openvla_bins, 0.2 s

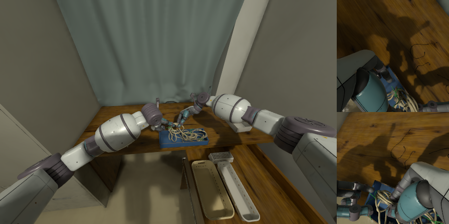R 71 94 786, -52 82 -25, -37 5 93, 0, tips 22 46 154, 27 64 155, 9 56 79. L -6 103 764, 71 32 63, 71 -37 -61, 45, tips 21 -13 153, 21 -103 154, 9 -55 93. Base. Head 0 36. Camera 750, 0 -81 -58

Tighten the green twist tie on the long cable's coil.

128 128 128 128 128 128 0 128 128 128 128 128 128 128 128 128 129 128 129 128 128 128 97 128 128 128 128 128 128 128 128 128 128 128 128 128 128
